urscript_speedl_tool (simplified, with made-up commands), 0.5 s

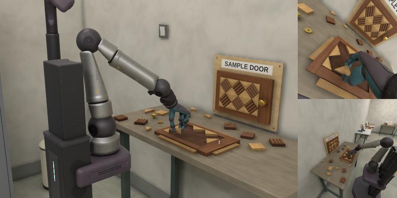R 130 525 1460, 0 100 0, 78 0 62, 27, tips 15 26 124, 24 68 125, 6 68 125, -10 43 56, -22 42 51. Base. Camera 1377, 0 26 97, 100 0 0

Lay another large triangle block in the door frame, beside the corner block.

speedl(in_tool([0.000, -0.004, 0.029, -0.01, 0.01, 0.00]), a=5)
rq_move(222)
set_thumb([0.000, -0.005, 0.003])
set_index([0.001, 0.004, 0.002])
set_middle([0.000, 0.004, 0.003])
set_ring([0.000, 0.000, 0.000])
set_little([0.000, 0.000, 0.000])
set_base([0.000, 0.000, 0.000])
